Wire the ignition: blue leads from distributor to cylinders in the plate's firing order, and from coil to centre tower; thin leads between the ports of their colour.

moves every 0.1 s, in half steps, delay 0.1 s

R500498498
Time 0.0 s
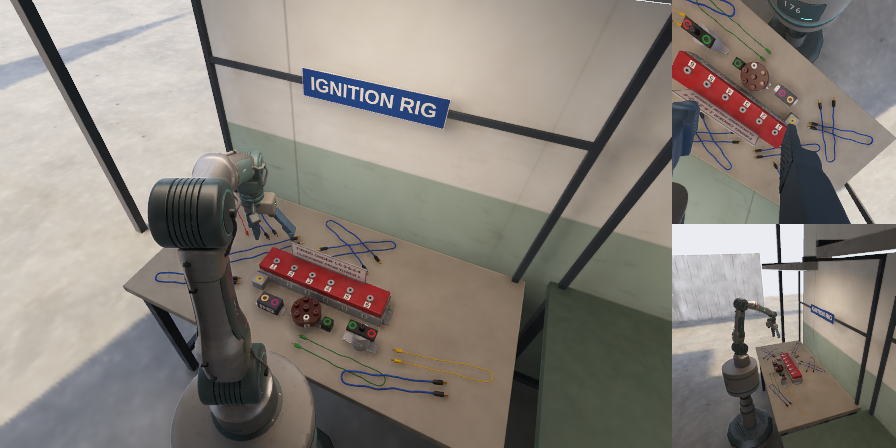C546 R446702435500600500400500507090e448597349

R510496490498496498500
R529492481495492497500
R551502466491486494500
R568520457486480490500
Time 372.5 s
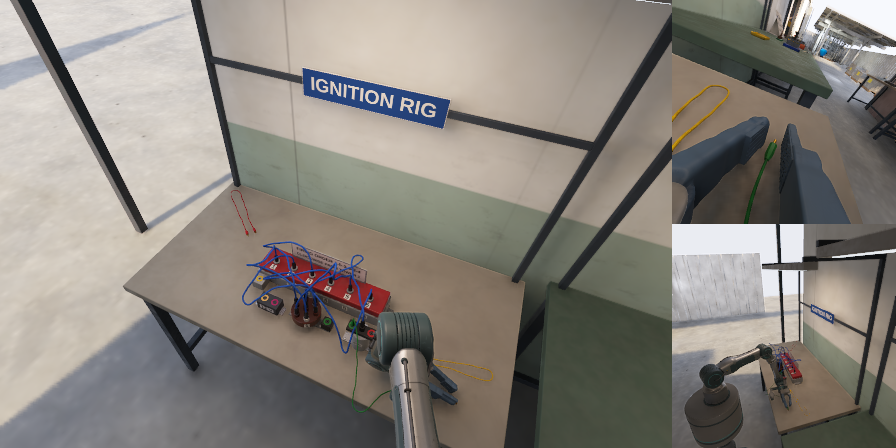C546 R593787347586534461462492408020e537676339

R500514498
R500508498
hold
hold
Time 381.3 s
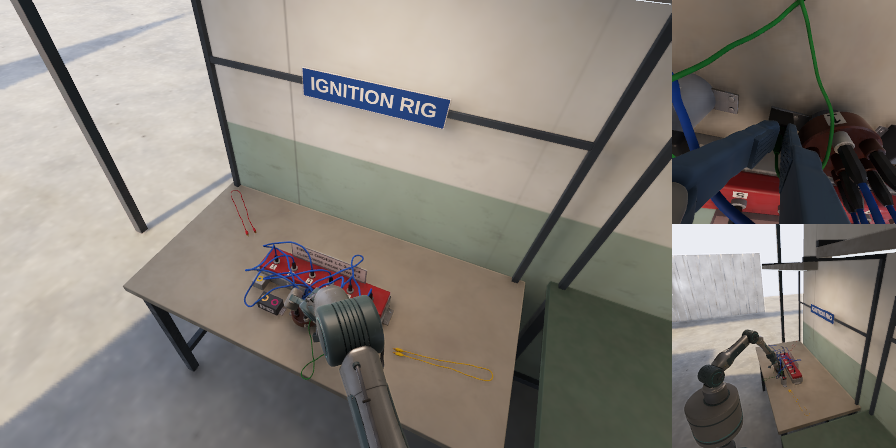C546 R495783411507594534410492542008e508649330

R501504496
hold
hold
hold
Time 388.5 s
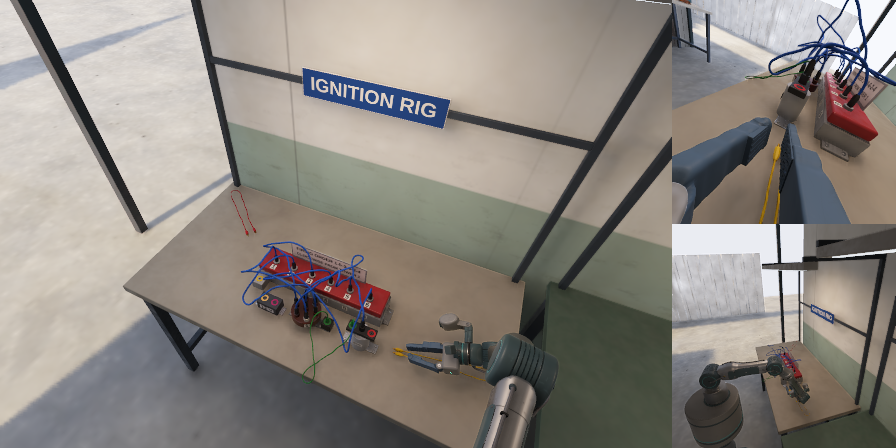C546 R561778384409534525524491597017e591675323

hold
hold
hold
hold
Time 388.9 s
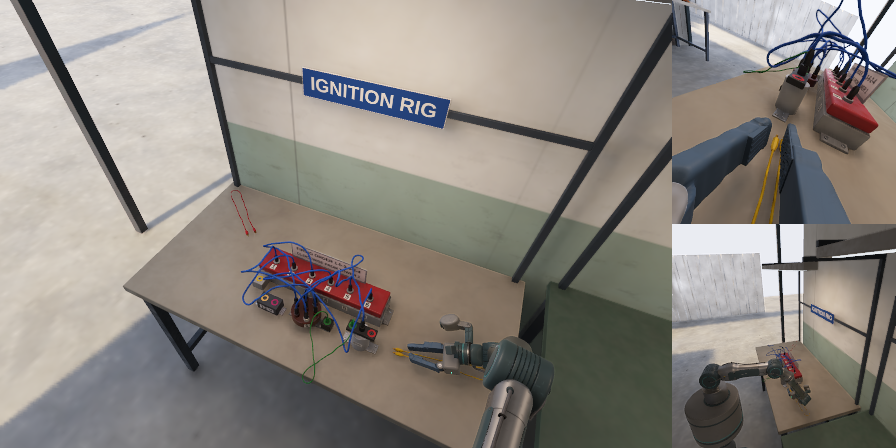C546 R562780385410534526524491597017e591680323

hold
R496498499
hold
R496498499
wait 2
R521504492500502500500
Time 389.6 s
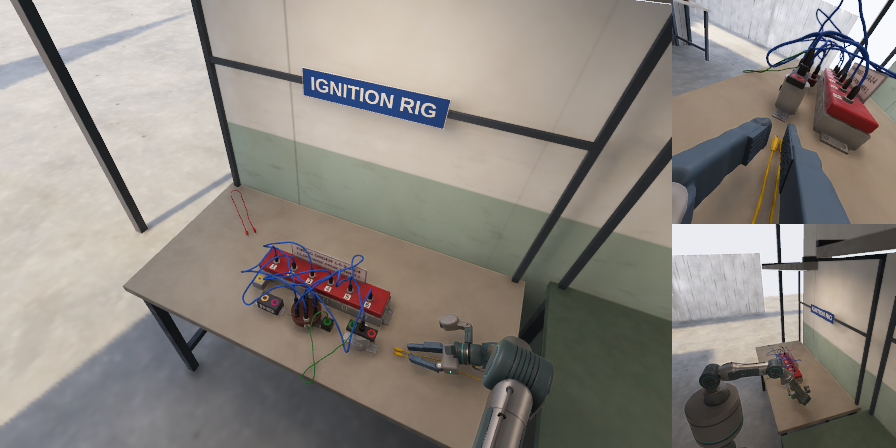C546 R562780385410534526524491597017e591680323

R546510486500504500500
R562514481500504500500
R558514482500504500500
R555516480500504500500
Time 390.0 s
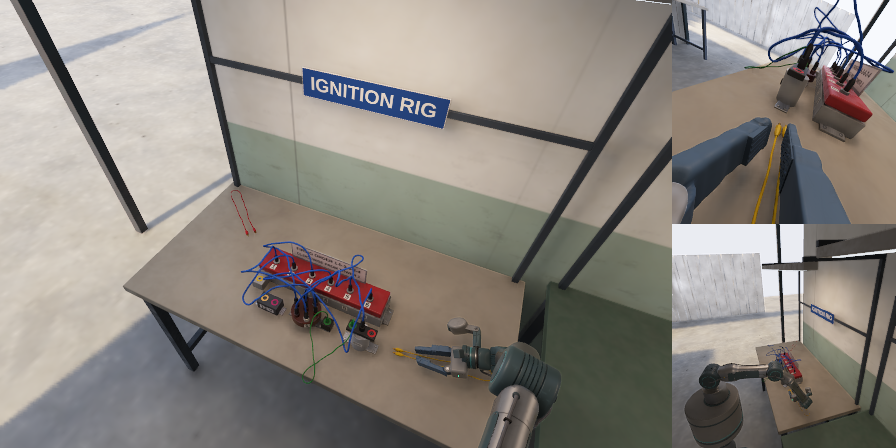C546 R570782383410534527526491596017e595683320

R555514480500504500500
R558514482500504500500
R554514484500504498500
R532516488500504500500
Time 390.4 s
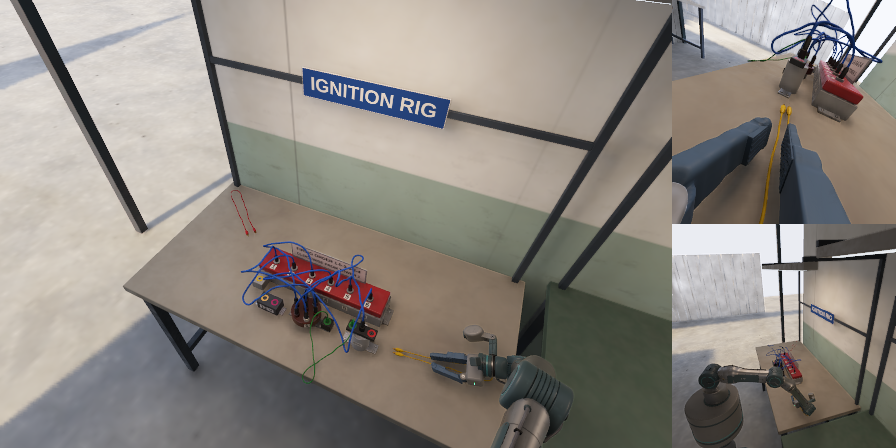C546 R582786379411534530529491595017e601690315

R511516494
R497516496
R498510498
R498504498
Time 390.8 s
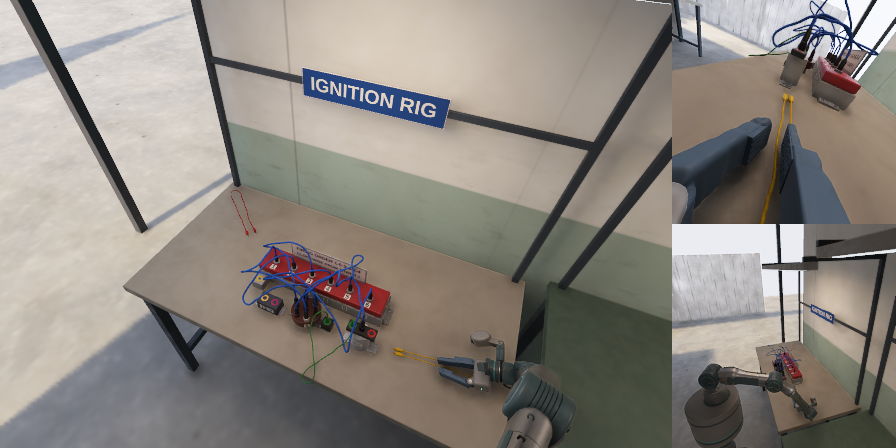C546 R587790378411534531530492595017e603695312

hold
hold
R484500503
R469500506
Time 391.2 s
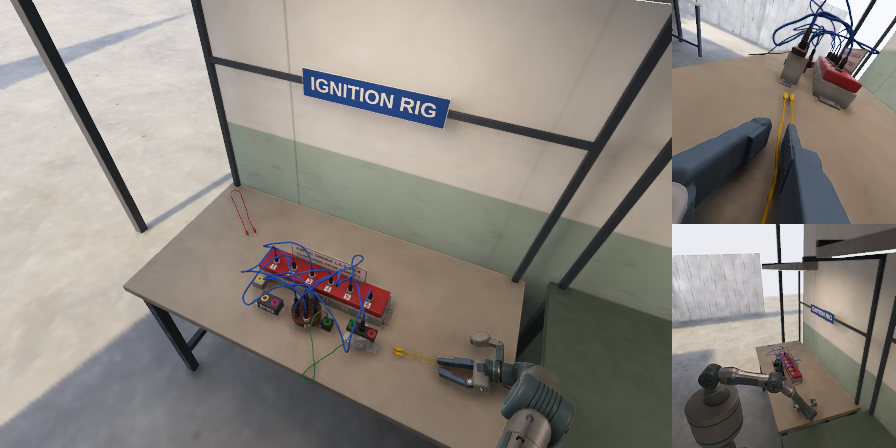C546 R587790378411534531530492595017e603696312

R459500509
R455500510
R455500512
R457500510
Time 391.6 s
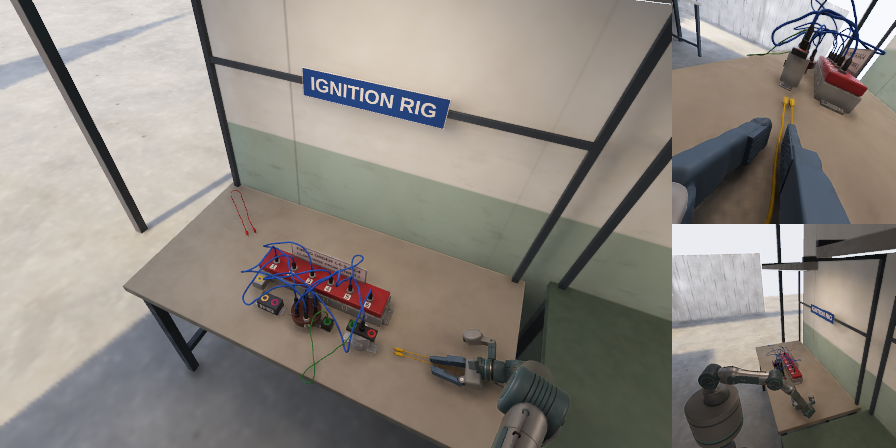C546 R580790380411534531530492595017e601694315

R457498510
R457498510502500500500
R459498509
R459498509
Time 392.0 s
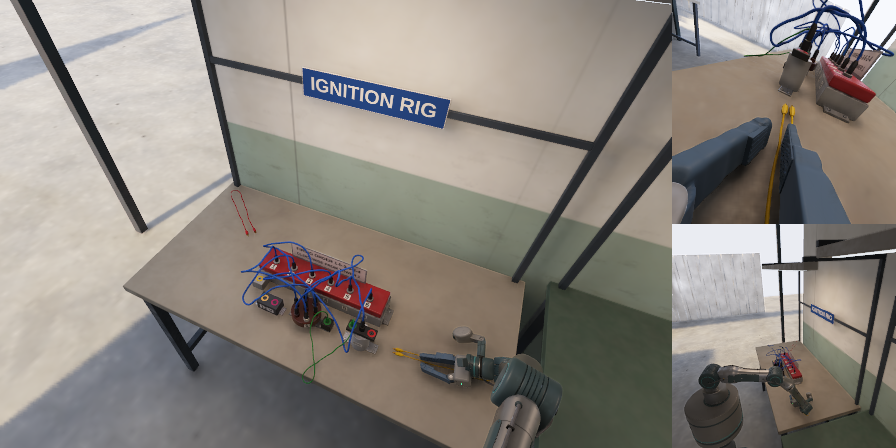C546 R572790382411535531530491595017e597691318

R459498509
R461498509
R461498509
R461498509
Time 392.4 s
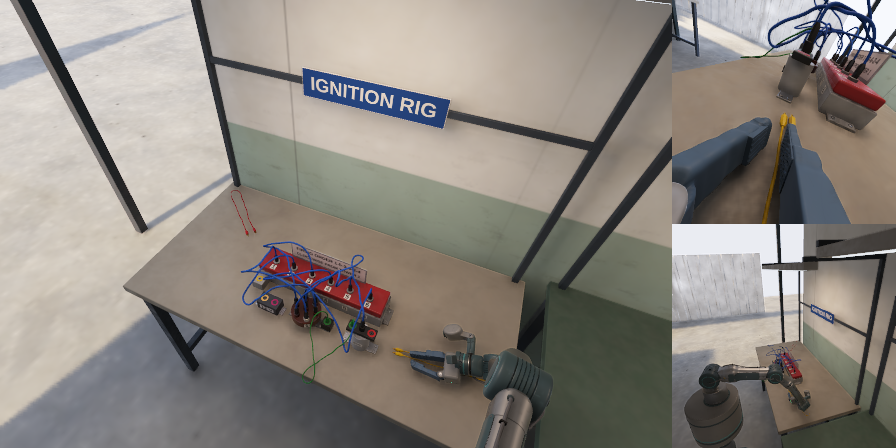C546 R565790384411534531530491595017e593689321

R461498509
R461498509
R461498509
R463498509
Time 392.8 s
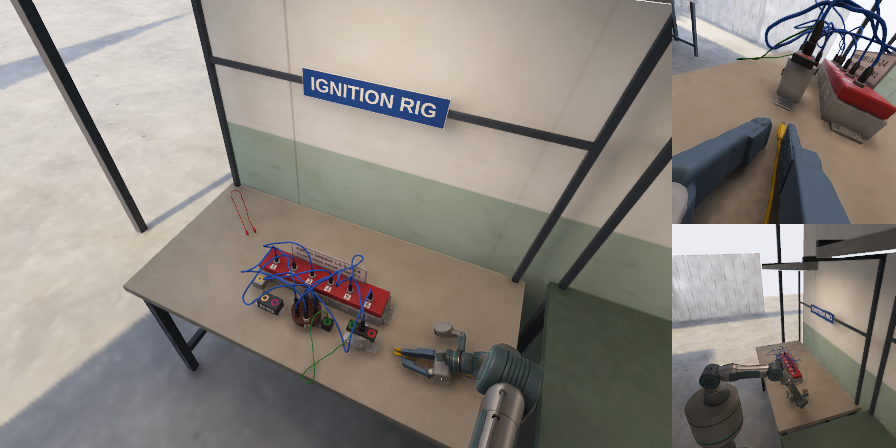C546 R557790386411534531530491595017e589687324

R477500506
R488500502
hold
hold
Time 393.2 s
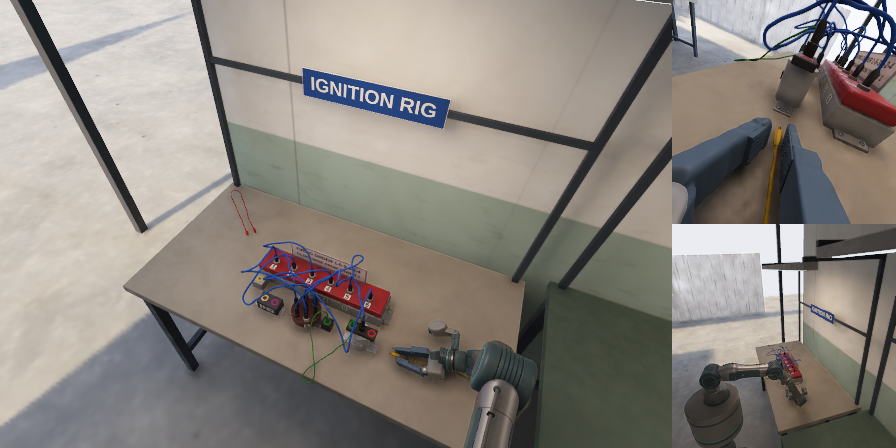C546 R554790387411534531530491595017e587687325

hold
R498500500500498500500
R498500502500496500500
R491500504
R484500503
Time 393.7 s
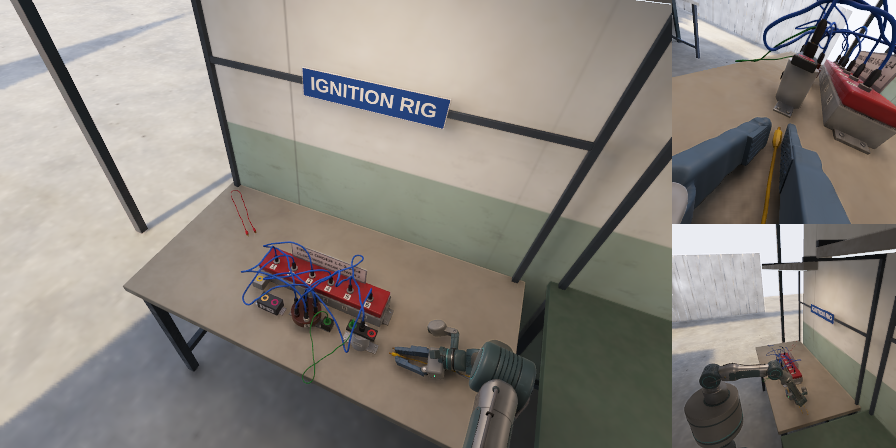C546 R554790387411534529528492596017e586688325

R486498501502500500483
hold
R496498501
R498498498
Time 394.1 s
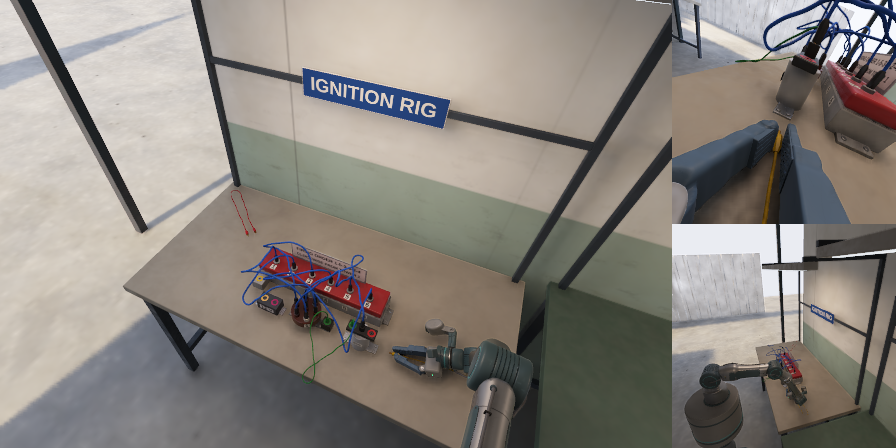C546 R552790388411534529528492596008e585687326

hold
hold
R498472498
R498444498
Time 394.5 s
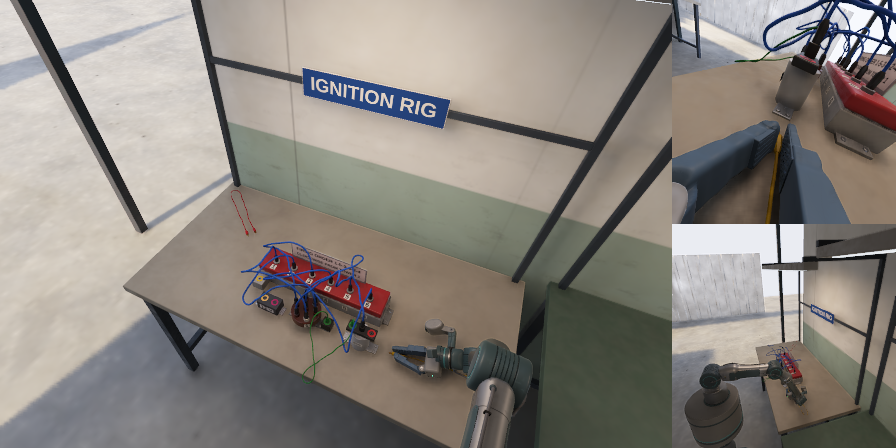C546 R552790388411534529528491596007e585687326

R500416498499500496500
R501404492497500492500
R502394487496502487500
R503392481495502485500
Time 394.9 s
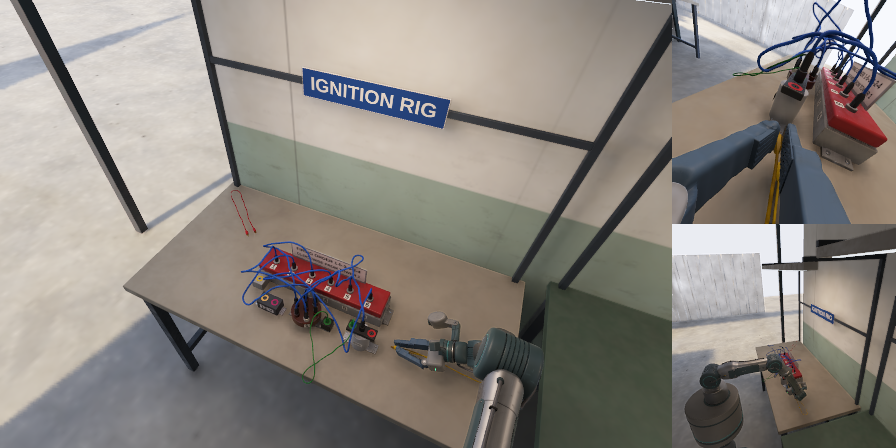C546 R552776388412537530529491595007e585671326

R504392477493500485500
R506392477493500485500
R506392479493502485500
R506392477493502483500
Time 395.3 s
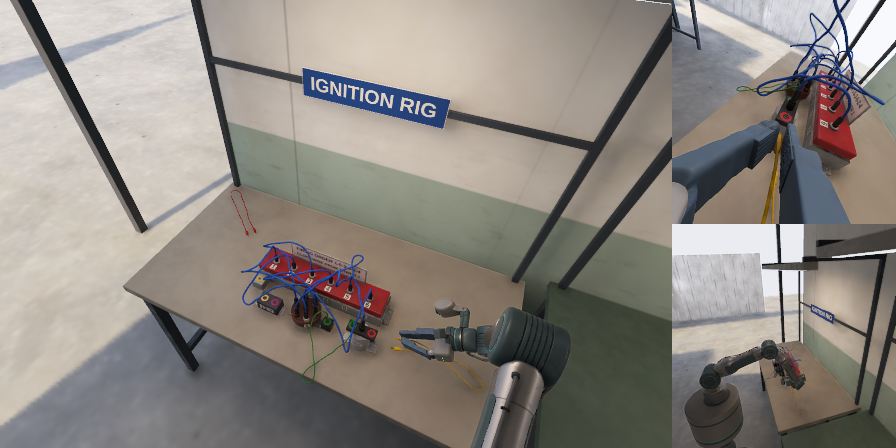C546 R553754384417547530530492595007e582643320

R506392477493502485500
R504392477493500485500
R504392477493500485500
R504392477493502483500
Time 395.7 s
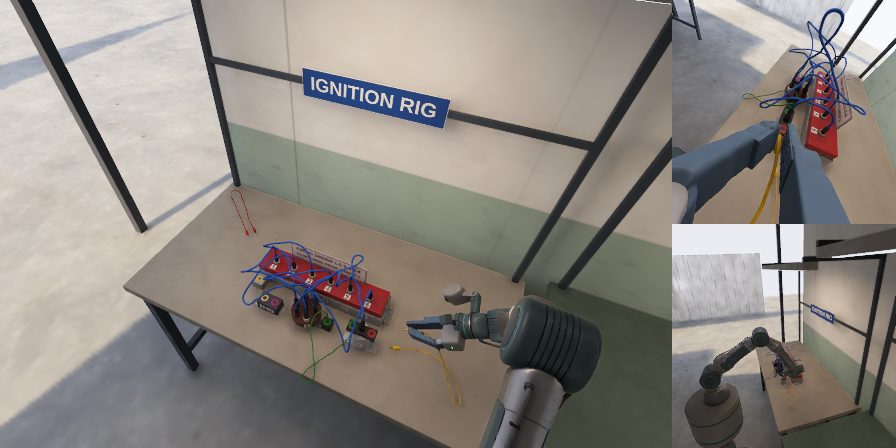C546 R555733379424558529531493595007e576620309

R506392475495502483500
R506392475495502485500
R504392477493502485500
R500394478493502485500
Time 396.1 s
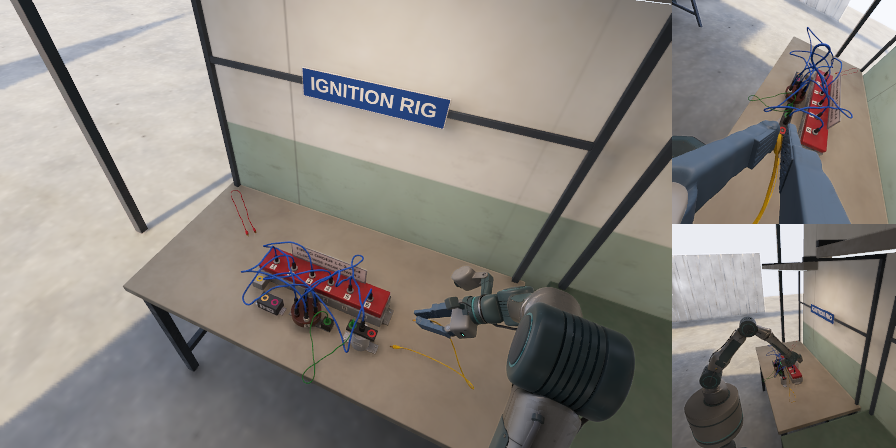C546 R556711374432568528532493594007e567602295

R494392477493500485500
R487392474493502485500
R485394472493502485500
R483394473493502483500
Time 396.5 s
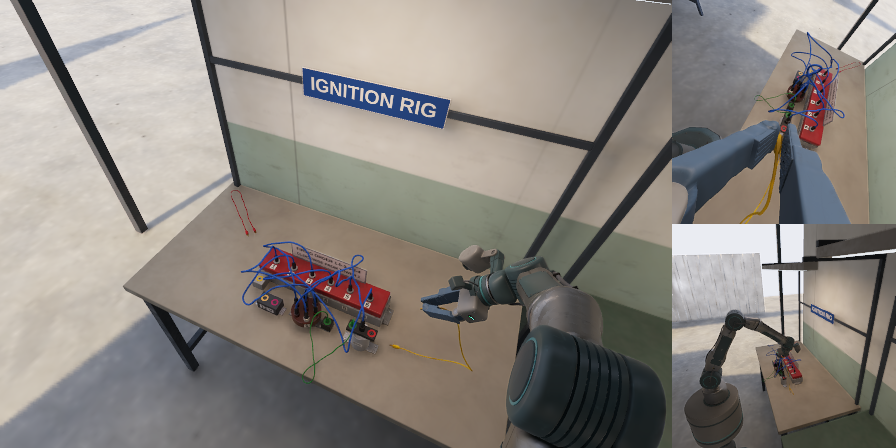C546 R556689370440576526533494594007e558591280

R485394474493502483500
R483392475495502485500
R483394473495502485500
R483394473493502485500
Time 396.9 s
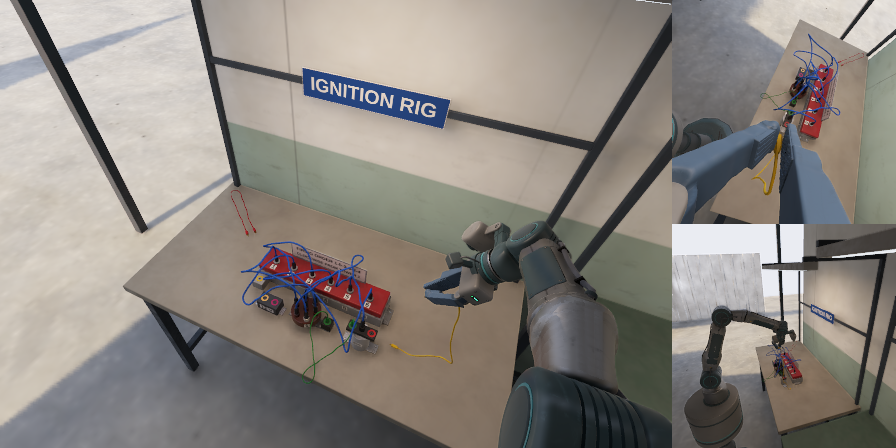C546 R553667364450584523534494594007e549584266

R475398474493502485500
R463404474493502485500
R440418474493502485500
R420430476493502485500
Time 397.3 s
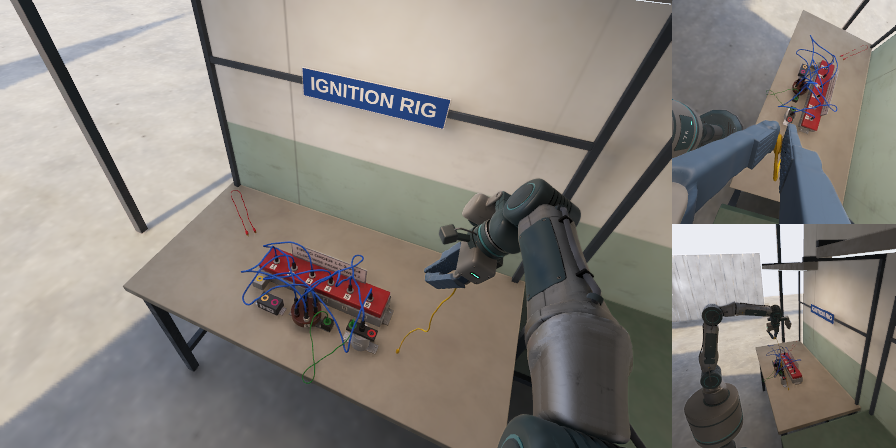C546 R548646359461590520536494593007e543581256

R411442477495502485500
R409446478495502485500
R411450477494502487500
R415452479494502489500
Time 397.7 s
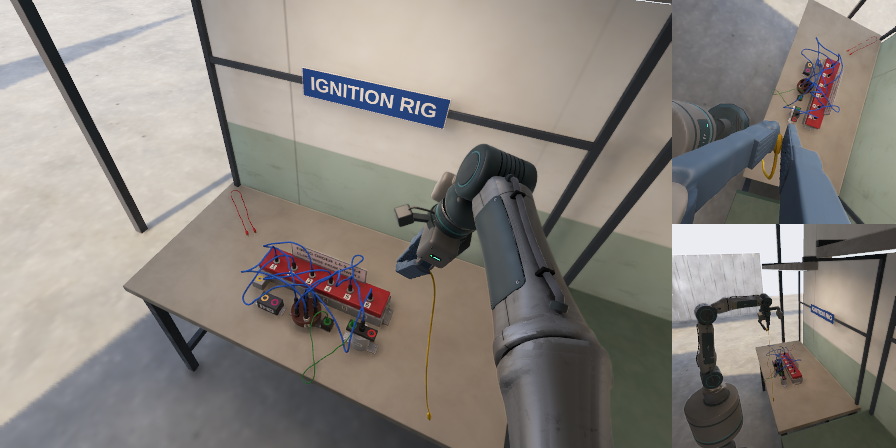C546 R531634355472594517537494593007e537579250

R426458483
R441464486
R468478490
hold
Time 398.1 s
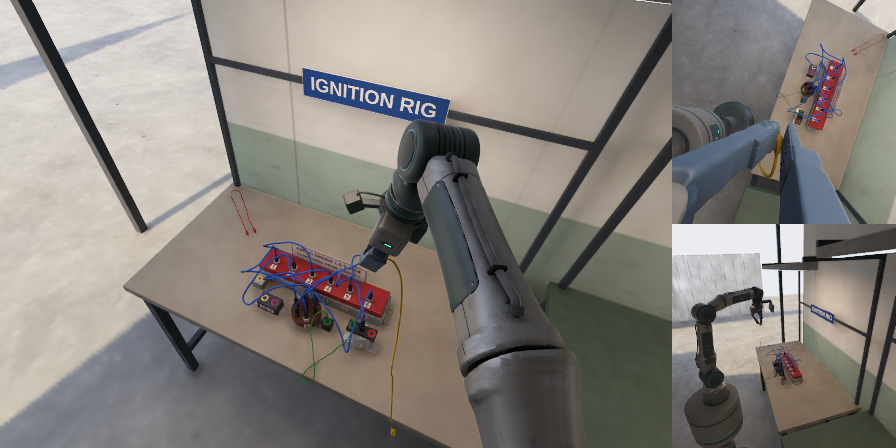C546 R515625351478596515537494593007e535579249

R502498498500500500500
hold
hold
hold
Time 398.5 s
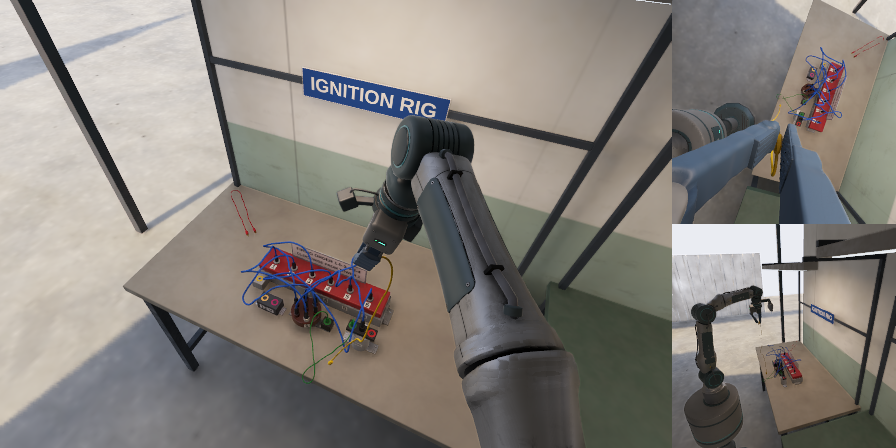C546 R514624351478596515537494593007e535579249

hold
R501498496
R503498495
hold
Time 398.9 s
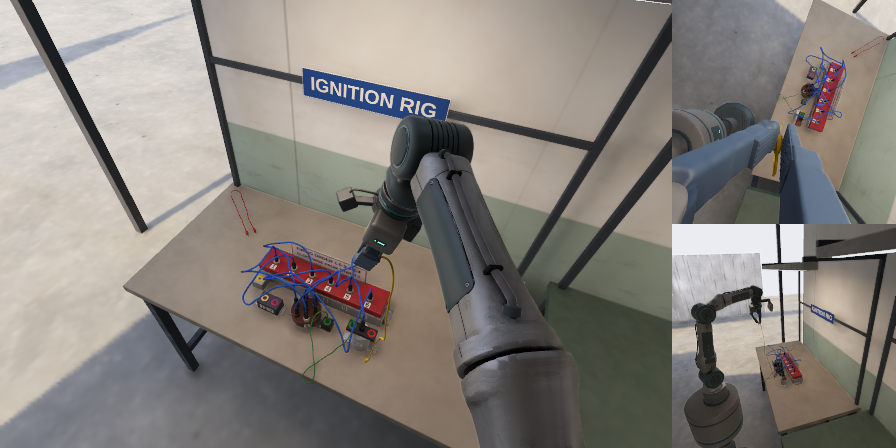C546 R514624351478596515537494593007e535579249

hold
hold
hold
hold
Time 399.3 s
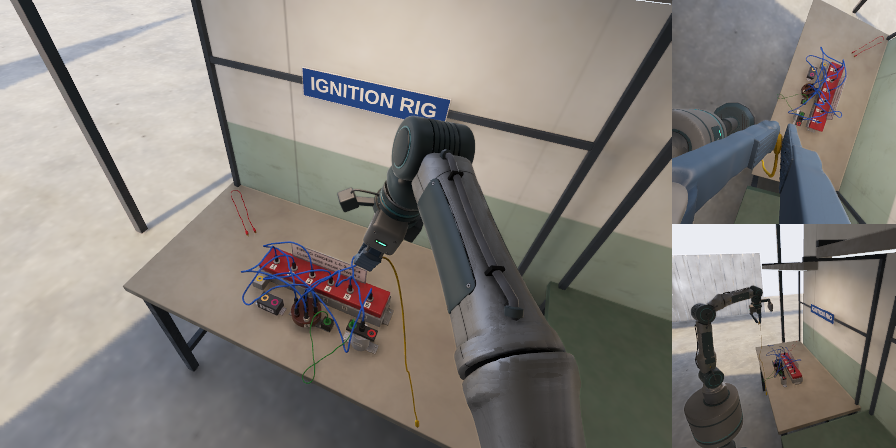C546 R514624351478596515537494593007e535579248

hold
hold
hold
hold
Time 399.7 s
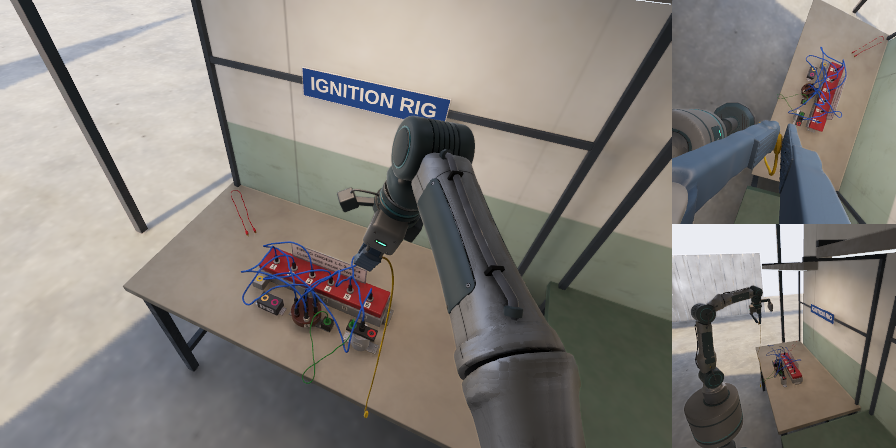C546 R514624351478596515537494593007e535579248

hold
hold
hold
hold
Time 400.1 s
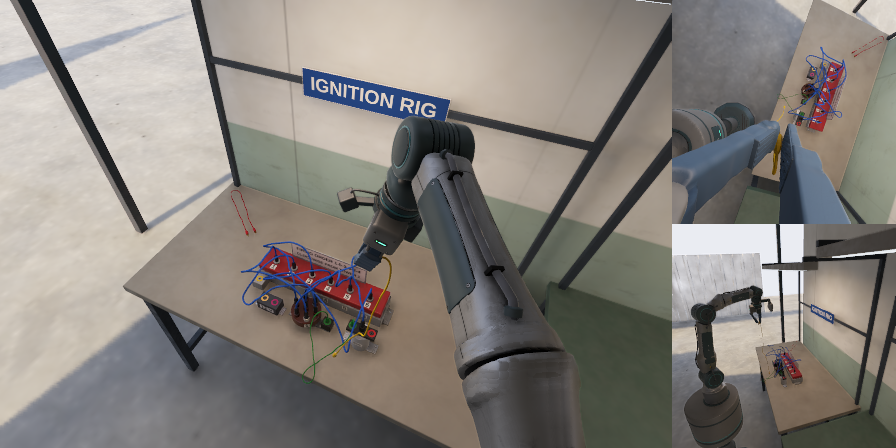C546 R514624351478596515537494593007e535579248

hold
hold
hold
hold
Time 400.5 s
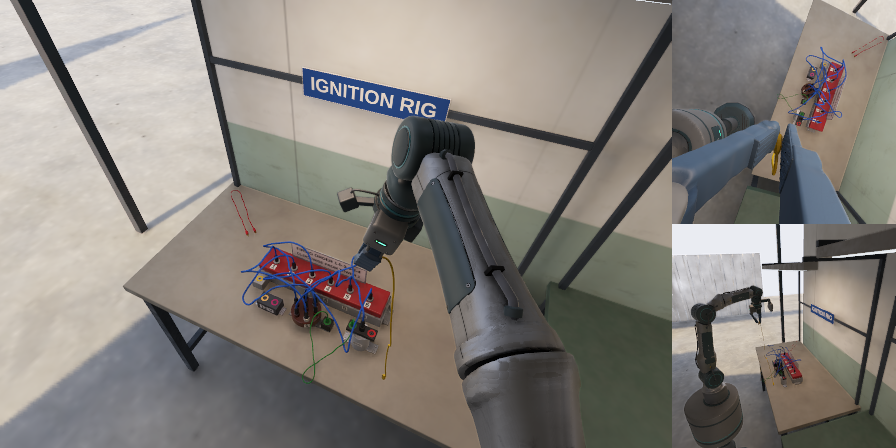C546 R514624351478596515537494593007e535579248

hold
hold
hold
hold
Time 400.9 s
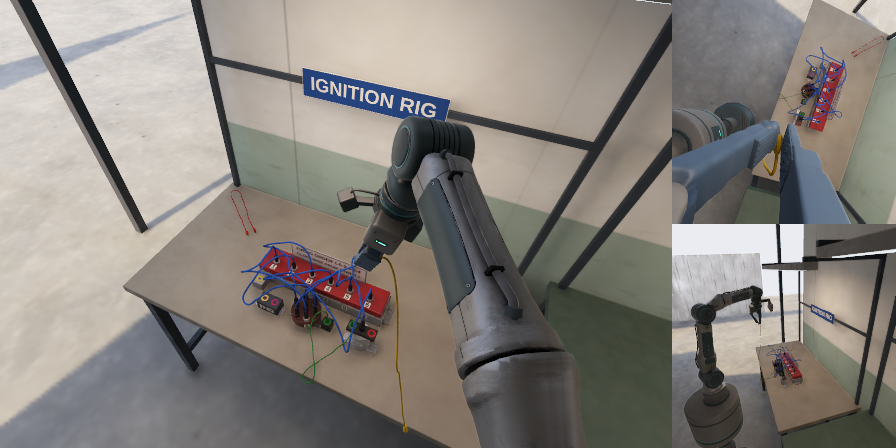C546 R514624351478596515537494593007e535579248

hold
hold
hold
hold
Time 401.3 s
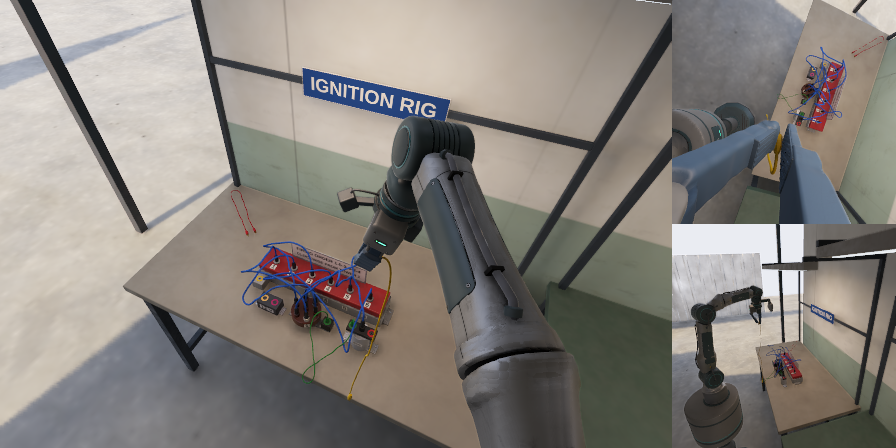C546 R514624351478596515537494593007e535579248

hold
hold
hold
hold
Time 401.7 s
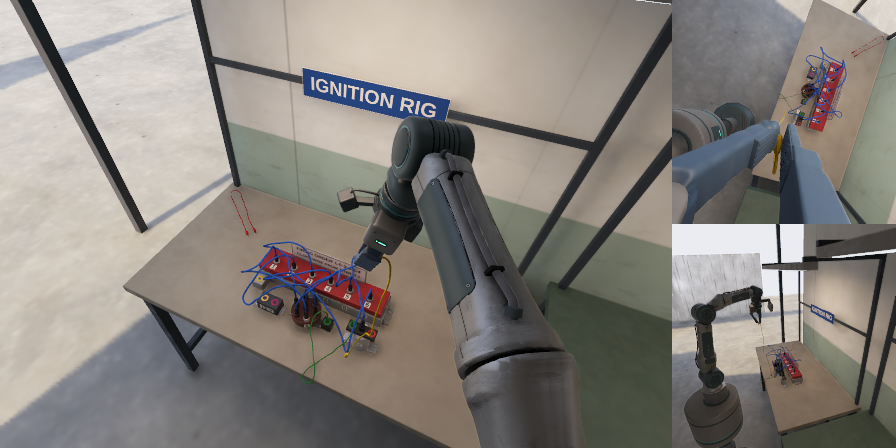C546 R514624351478596515537494593007e535579248

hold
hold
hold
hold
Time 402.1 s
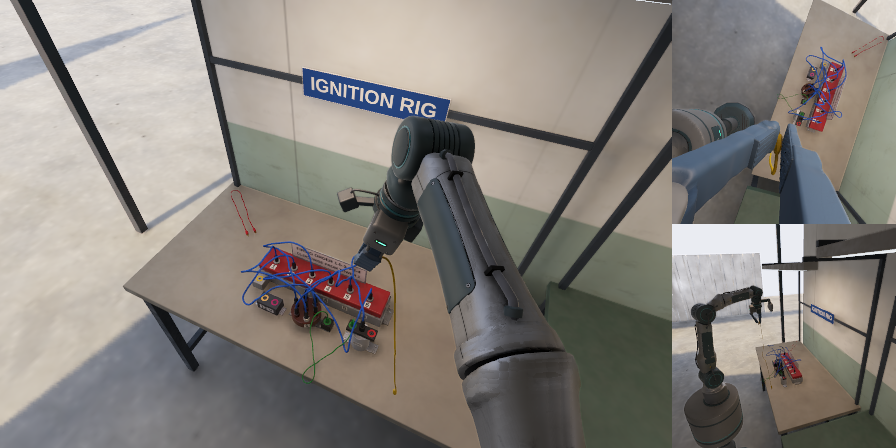C546 R514624351478596515537494593007e535579248

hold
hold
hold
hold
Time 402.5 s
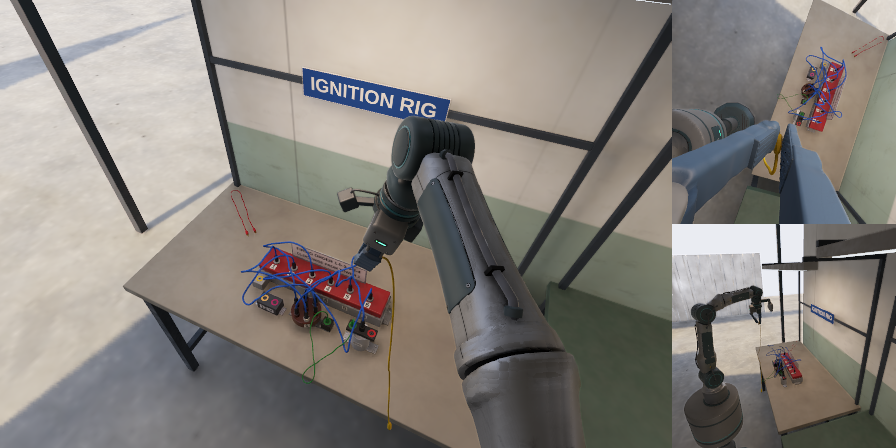C546 R514624351478596515537494593007e535579248

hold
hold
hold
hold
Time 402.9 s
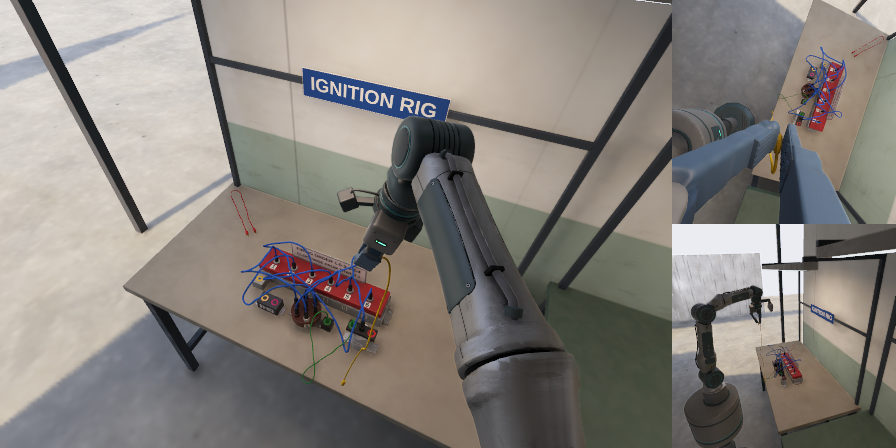C546 R514624351478596515537494593007e535579248

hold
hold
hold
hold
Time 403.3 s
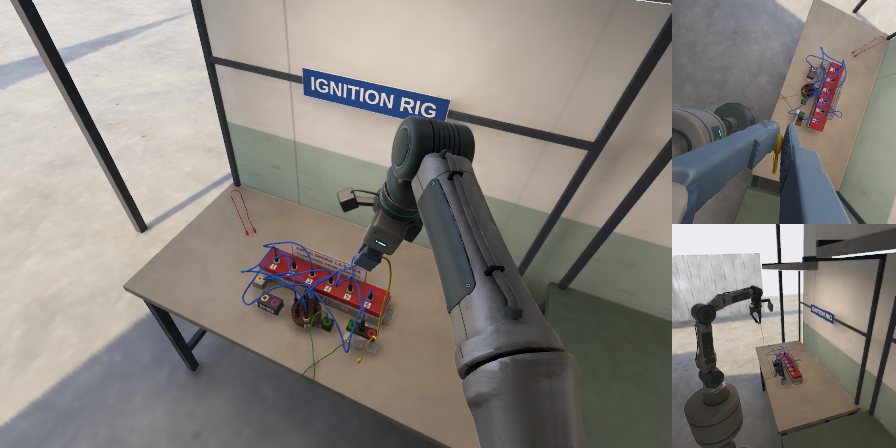C546 R514624351478596515537494593007e535579248

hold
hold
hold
B500501501
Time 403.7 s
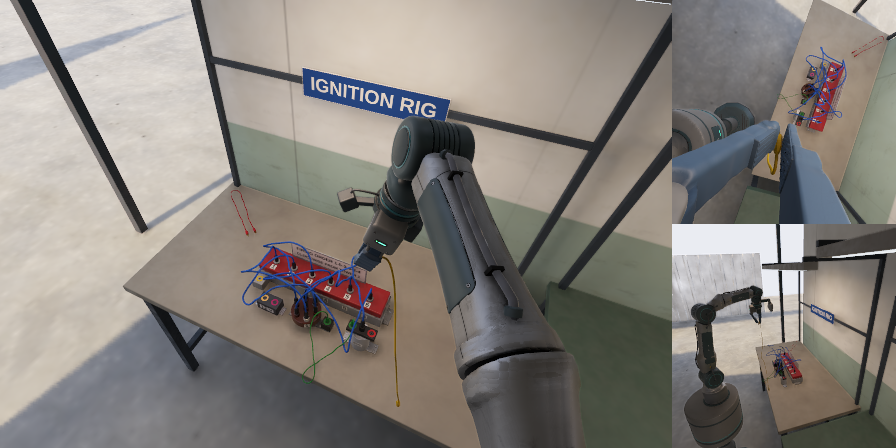C546 R514624351478596515537494593007e535579248

B502505501
B504511500
B506518499
B508525500
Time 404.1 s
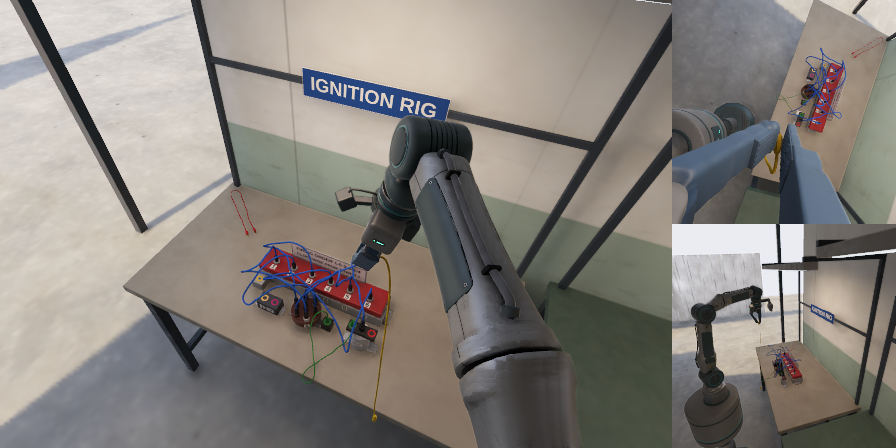C546 R513624351477596515537494593007e533579249

B511531500
B514538500
B516544499
B518549499
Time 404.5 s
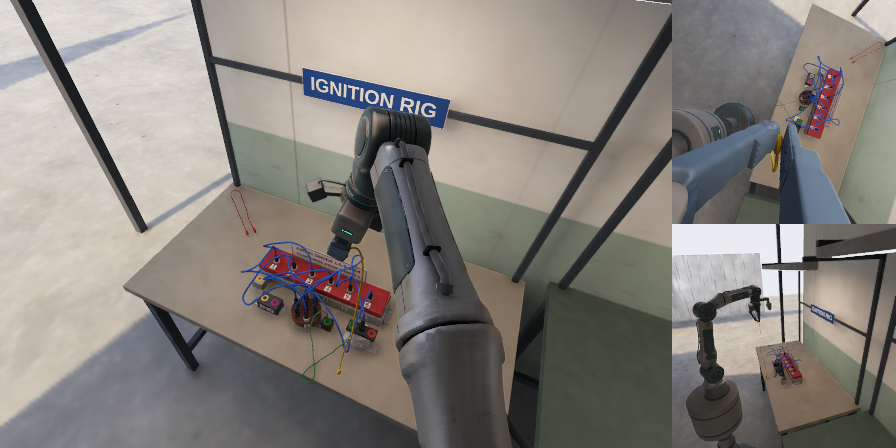C546 R501624357478596515537494593007e521579255

B519554500
B520559500
B522563500
B524566499
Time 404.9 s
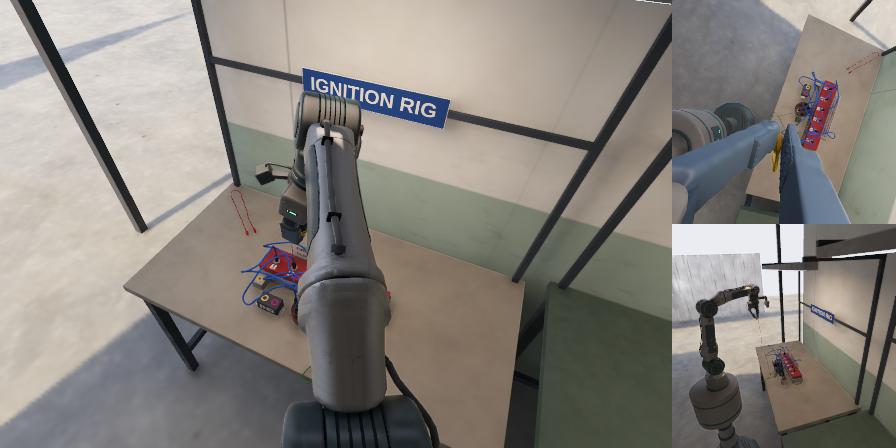C546 R480624366477596515537494593007e500579264

B524568499
B525570499
B525571500
R499498496 B525572500
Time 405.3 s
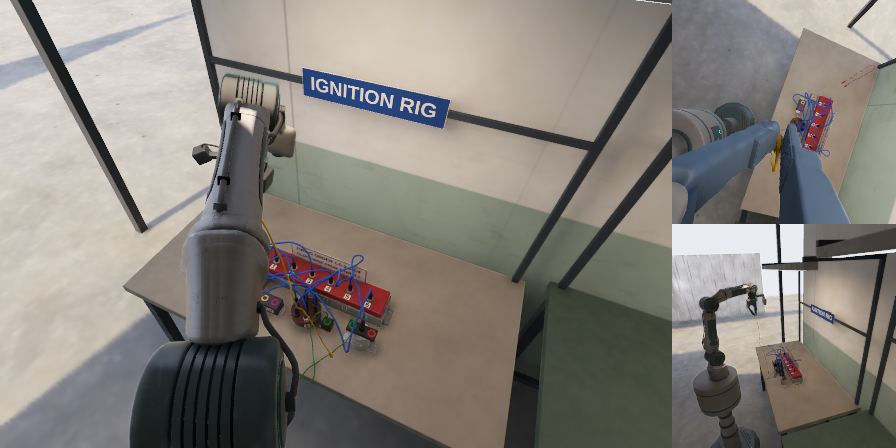C546 R453625379478596515538494592007e473579276

B525572500
B525571499
B525570499
B524567500
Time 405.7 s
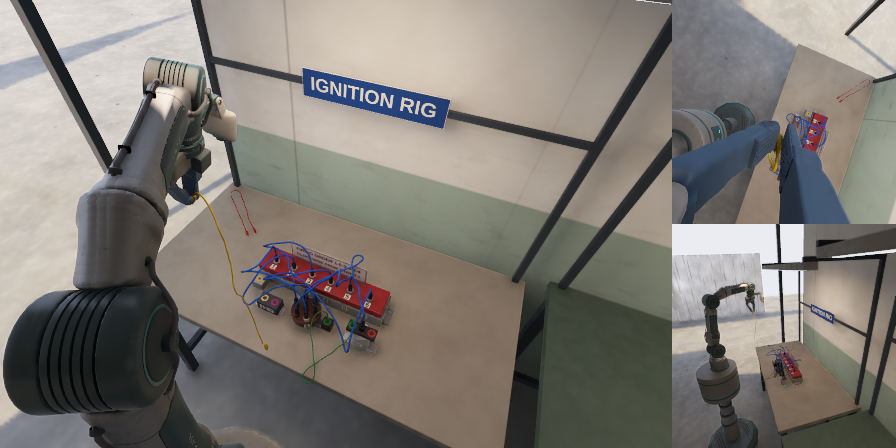C546 R424625392478596515538494592007e445579289

B523564500
B521560500
B520556499
B518551499
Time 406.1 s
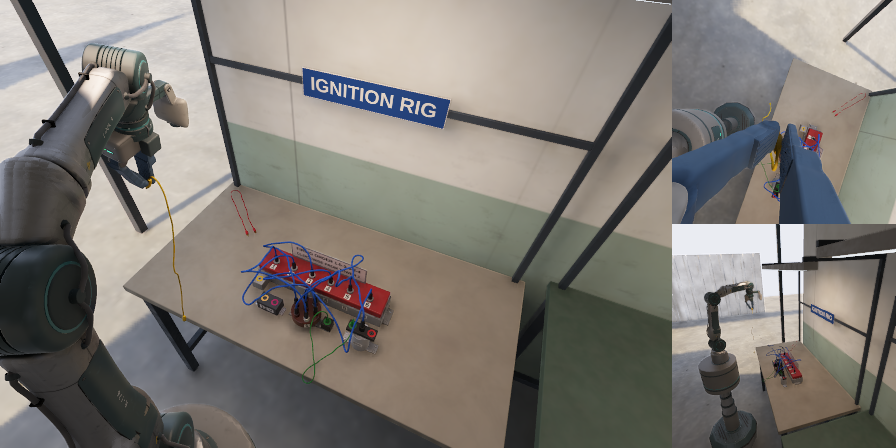C546 R398625404478596515538494592007e419579301

B516546500
B514541500
B512535500
B510528500
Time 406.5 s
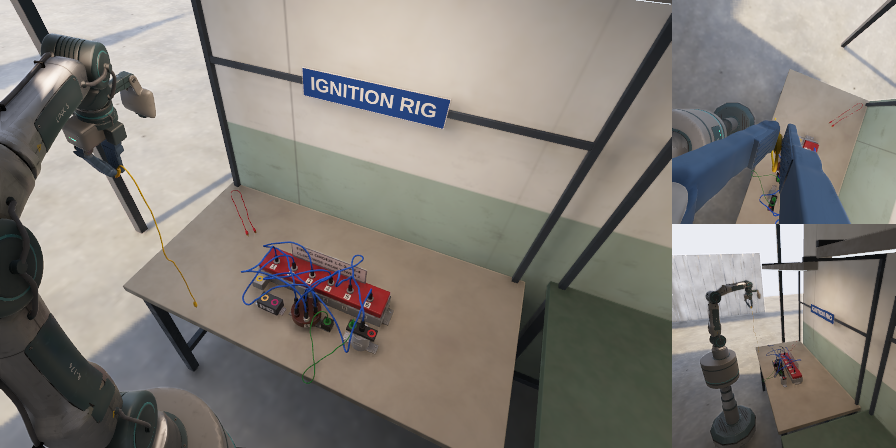C546 R379625412478596515538494592007e400579310

B508521500
B505514500
B502507500
hold
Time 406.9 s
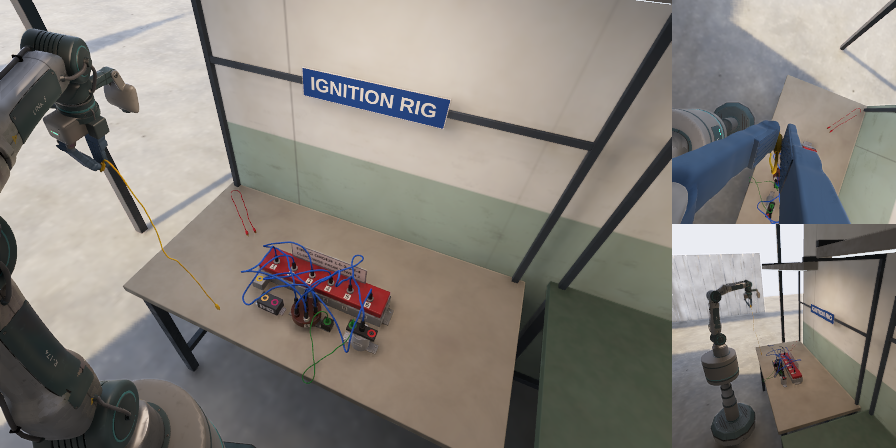C546 R370625417478596515538494592007e391579314

hold
hold
hold
hold
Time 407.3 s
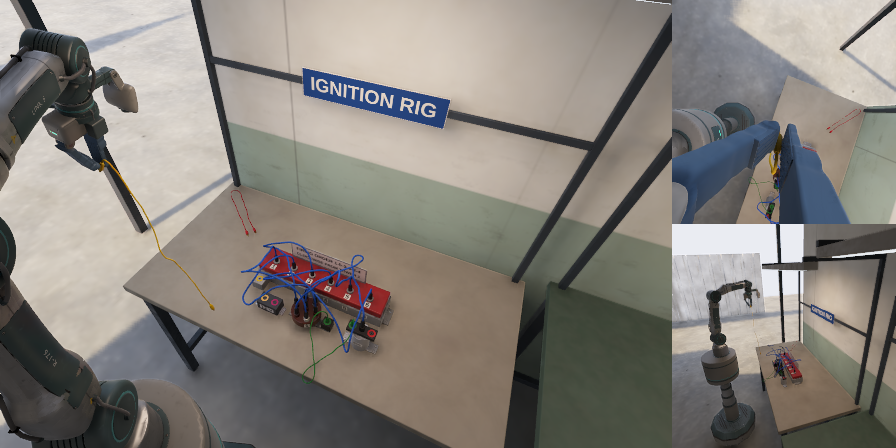C546 R370624416478596515538494592007e390579314

hold
hold
hold
hold
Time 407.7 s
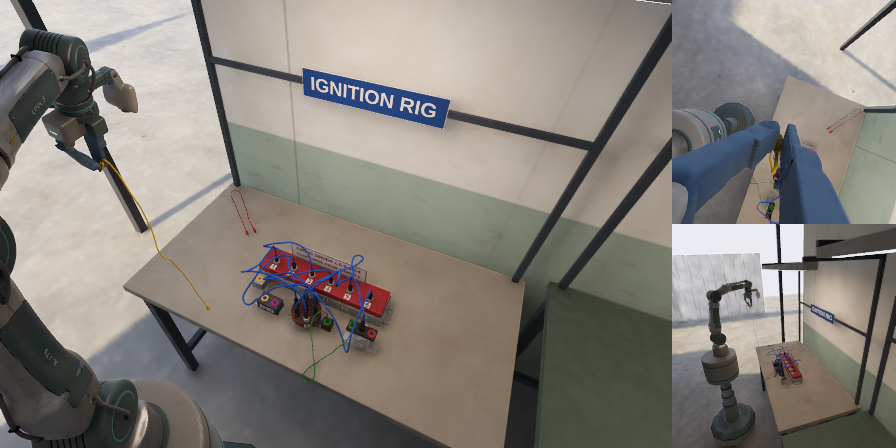C546 R370625417478596515538494592007e390579314

hold
hold
R486510523
R470522550
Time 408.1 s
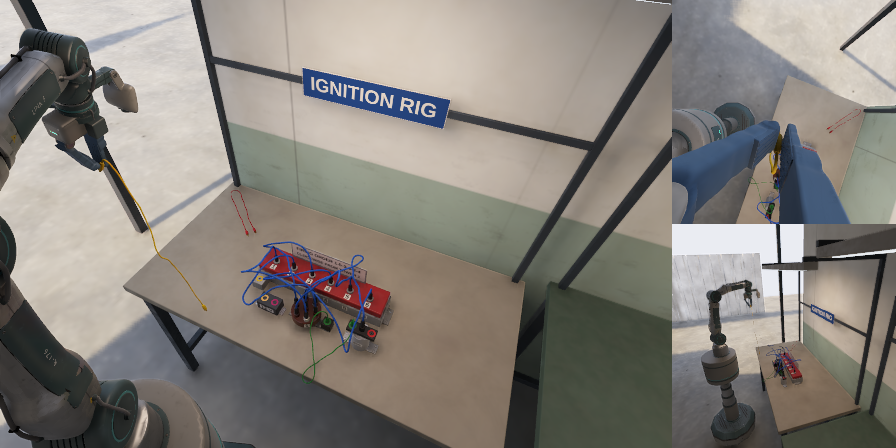C546 R370625417478596515538494592007e390579314

R458532573
R453532580
R453532578
R455532575
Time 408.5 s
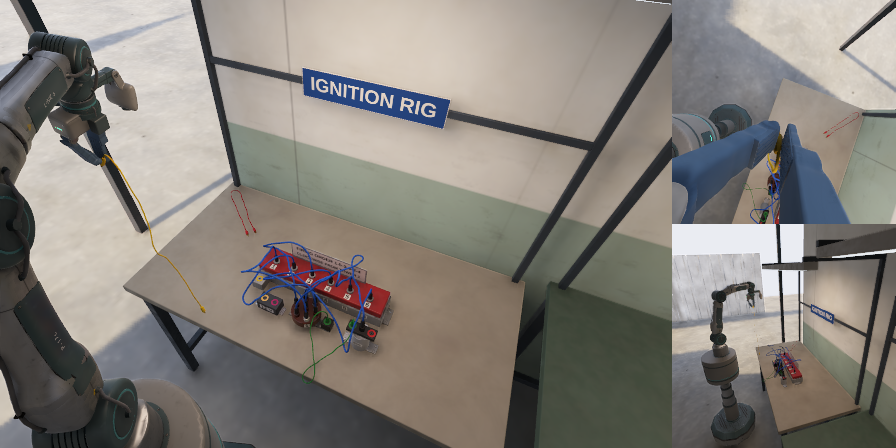C546 R362631430478597514538495592007e388582328

R455532575
R453532578
R453534578
R455534577
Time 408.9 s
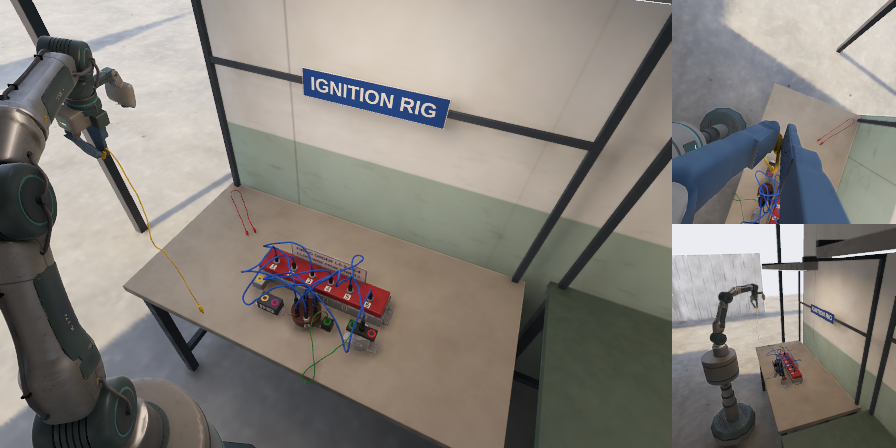C546 R352638447478597514538495592007e383588345

R455534577
R455534579
R455534577
R460538572
